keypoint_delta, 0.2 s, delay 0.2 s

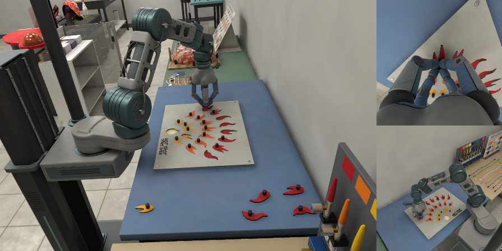R 22 590 1121, -1 100 0, 6 0 -100, 6, tips 0 -13 156, 13 0 157, 0 12 157, -12 0 157. Base. Camera 642, -5 53 85, 100 9 0

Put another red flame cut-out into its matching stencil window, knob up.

R499503498501501496500501508t500509495i484500491m500484491r517500490 B500500500
